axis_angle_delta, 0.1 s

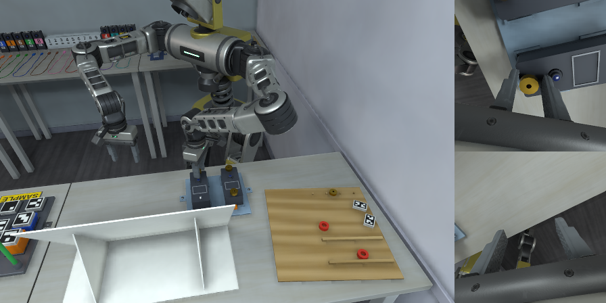R 440 -20 132, 0 0 -100, 55 -84 0, 68. L 289 171 73, 0 0 -100, 92 38 0, 32. Base. Camera 790 744 772, -58 -51 -63, -65 76 -2

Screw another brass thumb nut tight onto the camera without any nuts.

right position: 0.0 0.0 0.0; rotation: 0.12 -0.99 -0.09 0.1
left position: 0.0 -0.1 0.0; rotation: 0.00 0.00 1.00 7.0; gripper: 4.0
base: 0.0 0.0 0.0
